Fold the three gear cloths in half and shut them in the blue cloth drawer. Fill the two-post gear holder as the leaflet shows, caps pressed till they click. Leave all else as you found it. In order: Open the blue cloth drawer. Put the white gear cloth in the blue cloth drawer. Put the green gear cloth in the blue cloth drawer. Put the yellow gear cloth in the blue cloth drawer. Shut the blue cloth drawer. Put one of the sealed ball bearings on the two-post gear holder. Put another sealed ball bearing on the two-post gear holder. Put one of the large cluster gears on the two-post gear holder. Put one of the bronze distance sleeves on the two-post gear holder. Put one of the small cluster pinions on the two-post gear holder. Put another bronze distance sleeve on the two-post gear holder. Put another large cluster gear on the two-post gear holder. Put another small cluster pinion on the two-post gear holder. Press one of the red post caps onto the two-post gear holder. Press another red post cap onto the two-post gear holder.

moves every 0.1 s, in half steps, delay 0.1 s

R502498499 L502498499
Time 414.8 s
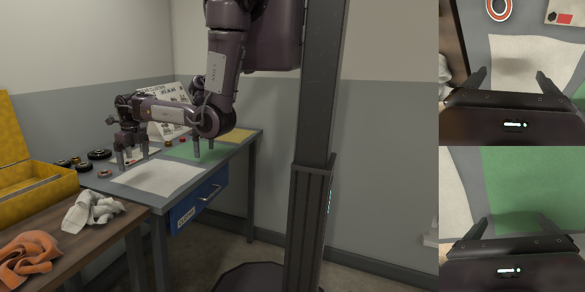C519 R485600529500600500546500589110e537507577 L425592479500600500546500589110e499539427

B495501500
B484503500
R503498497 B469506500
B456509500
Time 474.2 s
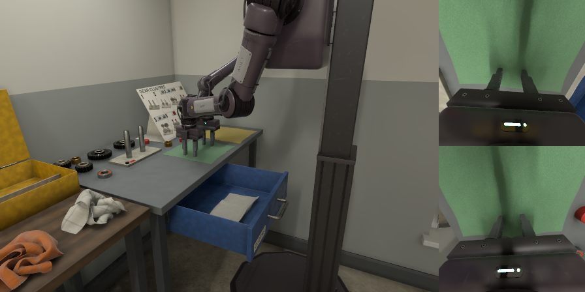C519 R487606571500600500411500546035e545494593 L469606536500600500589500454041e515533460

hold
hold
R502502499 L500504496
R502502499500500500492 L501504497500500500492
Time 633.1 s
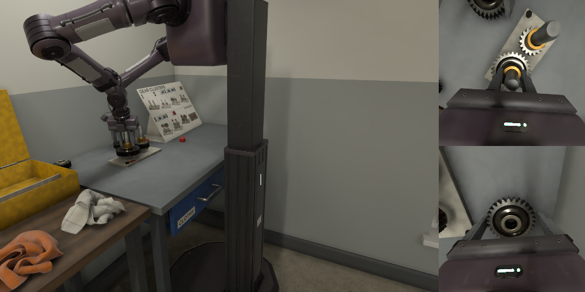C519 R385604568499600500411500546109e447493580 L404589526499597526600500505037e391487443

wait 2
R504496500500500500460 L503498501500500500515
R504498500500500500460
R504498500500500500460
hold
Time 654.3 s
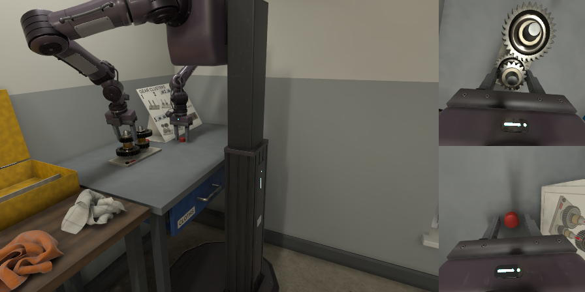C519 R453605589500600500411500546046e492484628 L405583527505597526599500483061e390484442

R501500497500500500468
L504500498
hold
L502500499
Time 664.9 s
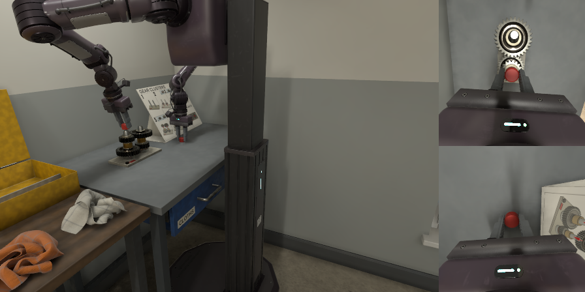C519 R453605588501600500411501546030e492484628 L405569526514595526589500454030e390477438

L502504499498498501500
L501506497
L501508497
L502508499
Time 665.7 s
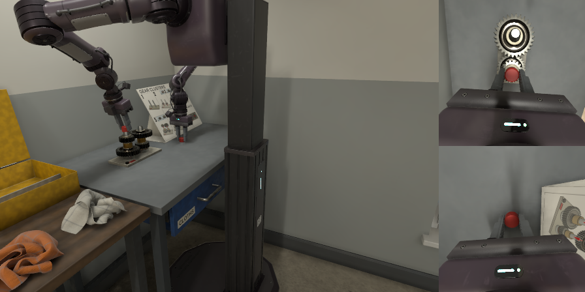C519 R453605588501600500411501546030e492484628 L405572526513596526589500455030e389478440

L501506497
L501506497
L501508497
L502508499
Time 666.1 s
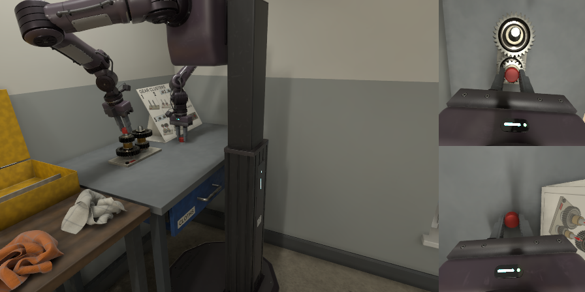C519 R453605588501600500411500546030e492484628 L405574526513596526589500455030e390479440

L502508499
L501498497
L501498497
hold
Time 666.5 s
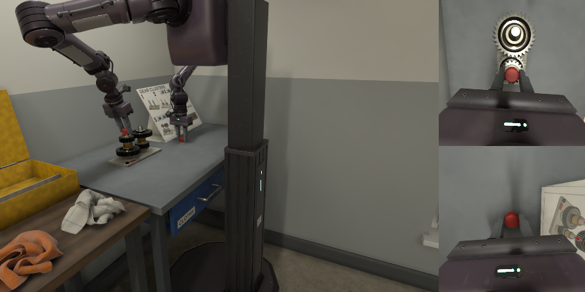C519 R453605588500600500411500546030e492484628 L405575526513596526589500455030e390479440

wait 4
L502504499
L502510499
L501514497
L501518497
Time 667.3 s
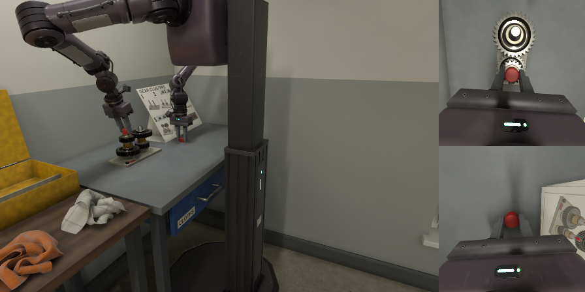C519 R453605588500600500411500546030e492484628 L405575526513596526589500455030e390479440

L499518498
hold
L499520498
hold
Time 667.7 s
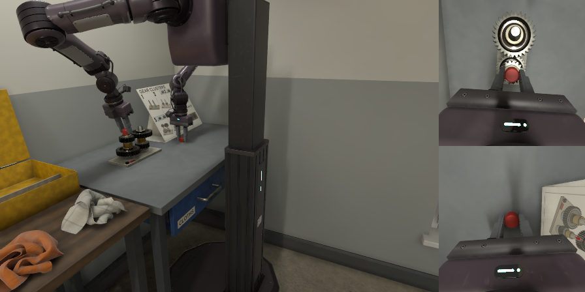C519 R454605588500600500411500546030e492484628 L405575526513596526589500455030e390480440

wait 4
L499518498
hold
hold
L499508498500500500500
L499514498
L499516498
hold
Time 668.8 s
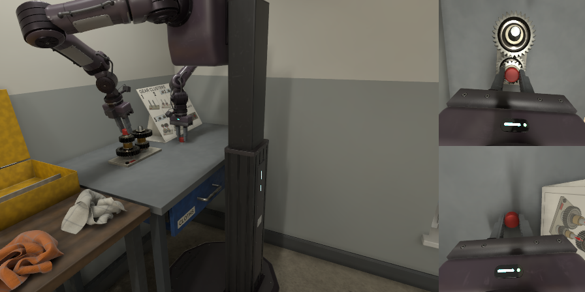C519 R453605588500600500411500546030e492484628 L405575526514596526589500454030e390480440

hold
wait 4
L499508498
L499500498
hold
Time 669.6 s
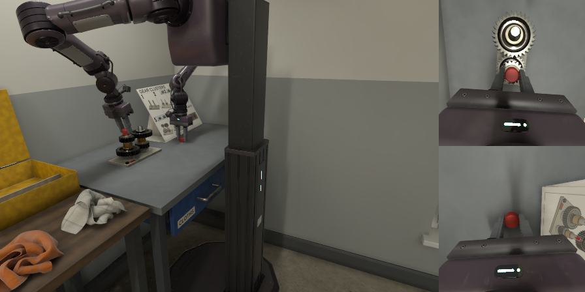C519 R454605588501600500411501546030e492484628 L405575526514596526589500454030e390480440

hold
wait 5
L499496498
L499494498
hold
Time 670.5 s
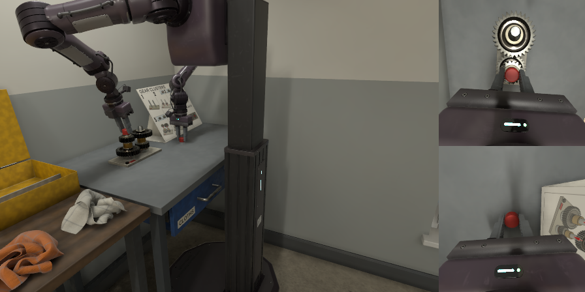C519 R453605588501600500411500546030e492484628 L405575526514596526589500454030e390480440

hold
hold
hold
hold
hold
hold
L501498497
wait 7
L501498497500500500526
hold
hold
hold
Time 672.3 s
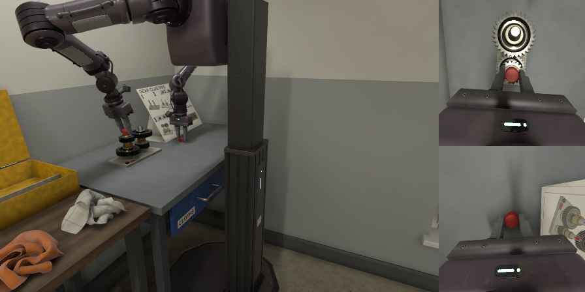C519 R453605588501600500411500546030e492484628 L405575526513596526589500454032e390480439

L502498499
hold
hold
L502500499
hold
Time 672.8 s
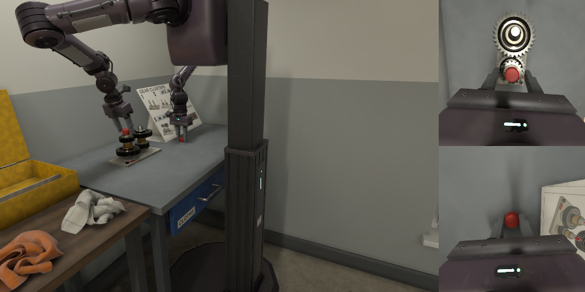C519 R453605588501600500411500546030e492484628 L405575526514596526589500454056e390480440

hold
R501496497 L501496497
R501484497 L500486496
R502468499 L497474493
R502452499 L496464486
R498438496 L496460480498500501507
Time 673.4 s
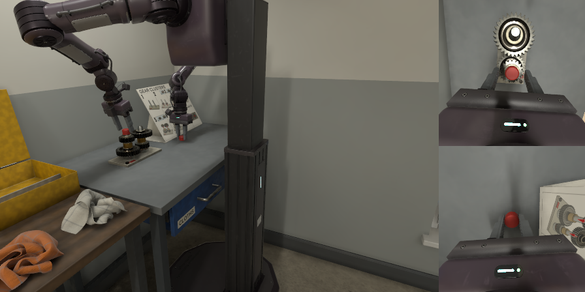C519 R453601588500600500411500546030e493482629 L404572526514596526589500454056e390478438

R493428490 L494462472
R488426483 L496468460500502500517
R475428474e476472500 L497478449
R466434462e458476494 L499488442500500500518
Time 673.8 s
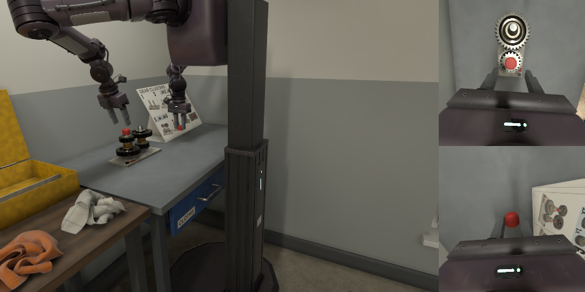C519 R452587587500600500411500546030e496476631 L403564520513596525589500454066e391474432

R462436458e452480490 L499492437
R460438458e447480484 L501492436500500500508
R460450454e441482480 L507492440
R456464449 L513494444500500500505
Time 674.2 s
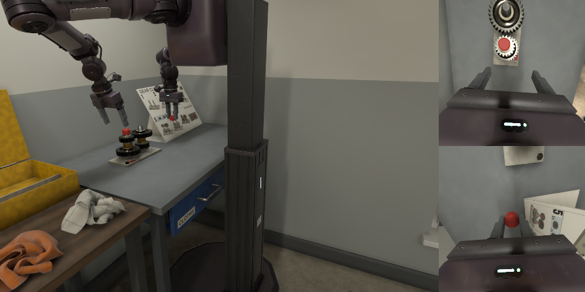C519 R443572578500600500411500546030e486471629 L402562507513596526589500454092e397471419

R451480443 L522498445
R450494439 L529500446500500500504
R447500438 L532502449
R446498436 L534502448500500500505
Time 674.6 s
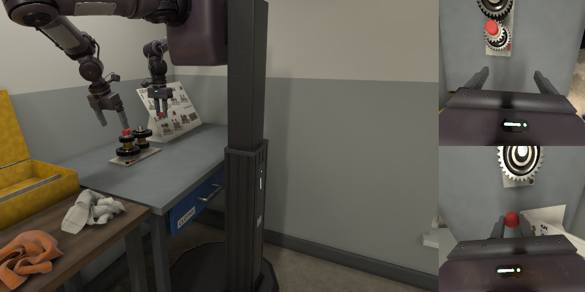C519 R433567566501600500411501546030e471471621 L406561494513596526589500454101e406469407

R448498435e438506446 L534502448
R450500439e437492440 L535500450500500500503
R455504447e448492444 L530500459
R465506459 L524500466
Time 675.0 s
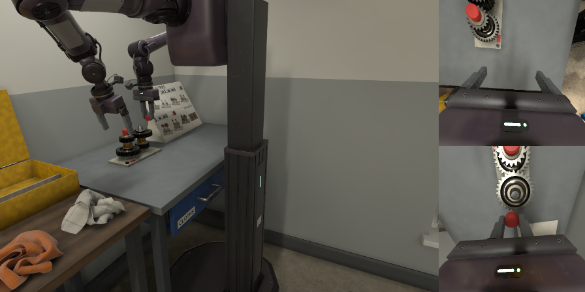C519 R421568552501600500411501546030e457471609 L413562483513596526589500454109e417467398

R477508471499500503500 L520500476
R486508482 L513500486
R494504492 L508500494
hold
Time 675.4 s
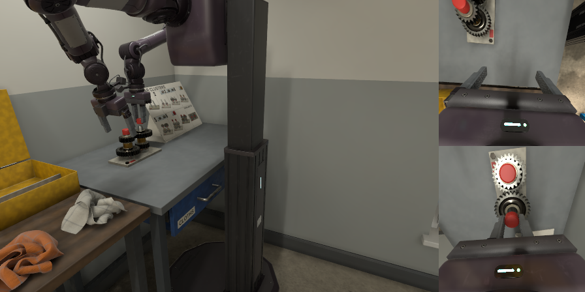C519 R414569544500600500411500546030e451472602 L417562477513596526589500454109e424465393

hold
hold
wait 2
R504500505
hold
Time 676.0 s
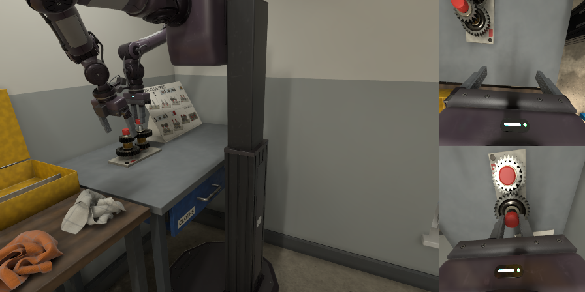C519 R414570544500600500411500546030e451473601 L417562477513596526589500454109e424465393

hold
R504498500
hold
hold
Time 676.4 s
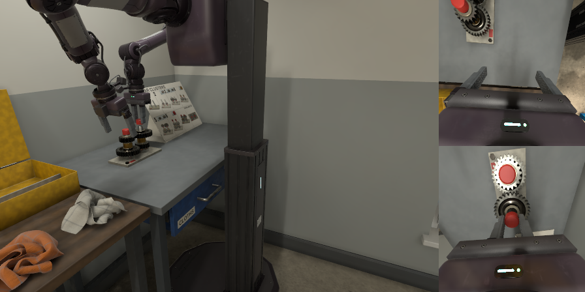C519 R414570545500600500411500546030e451473602 L417562477513596526589500454109e424465393

R503500501
R503502501
R503504501
R503506501
R503506501
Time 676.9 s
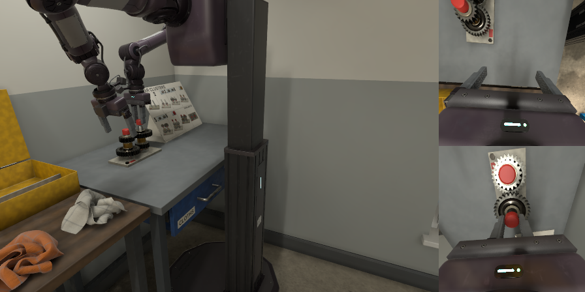C519 R414570545500600500411500546030e451473602 L417562477513596526589500454109e424465393

R502508499
R502508499
R503508501
R503506501500500500500
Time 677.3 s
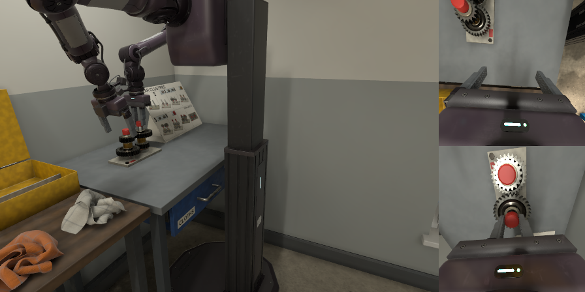C519 R414572544500600500411500546030e451474601 L417562477513596526589500454109e424465393

R503506501
R503508501
R503508501
R503508501
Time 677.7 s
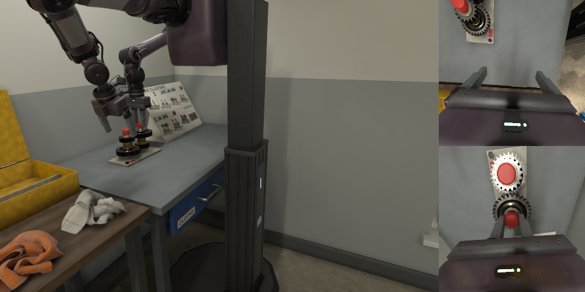C519 R414574545500600500411500546030e451475601 L417562477513596526589500454109e424465393

R503508501
R503508501
R503498501
hold
